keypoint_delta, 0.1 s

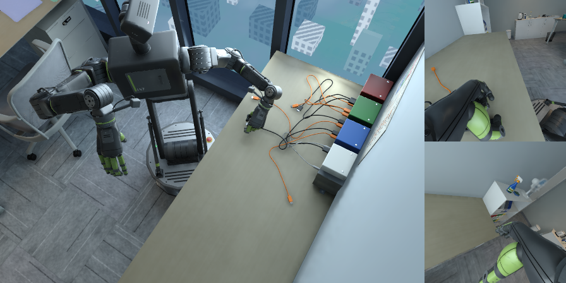R -372 1001 455, 0 100 0, 9 0 -100, 96, tips 15 -12 123, 21 106 124, 4 106 125, -13 107 122, -28 104 102. L 45 1496 824, -48 87 12, 22 -1 98, 20, tips 16 -23 107, 17 -71 108, 7 -43 74, -10 -40 66, -21 -39 60. Base. Camera 1526, -7 89 44, 100 8 0

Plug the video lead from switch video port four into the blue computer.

R500500500 L508493501501498506497498498t500501500m500500499r500500500l500500500 B500500500
